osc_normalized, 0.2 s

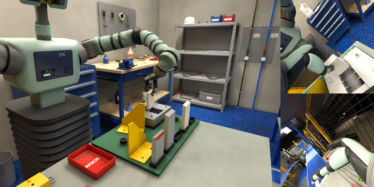R 387 -234 523, 82 57 -7, 57 -82 -2, 81, tips 13 -10 103, 18 89 104, 3 90 105. L 474 244 145, 0 0 -100, 100 -1 0, 2, tips 13 -29 104, 13 -50 106, 5 -37 53. Base. Camera 880 -461 401, -53 80 -30, 83 55 0

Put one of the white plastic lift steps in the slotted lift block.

[0.000, 0.000, 0.000, 0.000, 0.000, 0.000, -1.00, 0.000, 0.000, 0.000, 0.000, 0.000, 0.000, 0.000, 0.000, 0.000, -0.006, -0.002, -0.032, 0.000, 0.000, 0.000, 1.00, 0.000, 0.000, 0.000, 0.000, 0.000, 0.000, 0.000, 0.000, 0.000, 0.000, 0.000, 0.000]
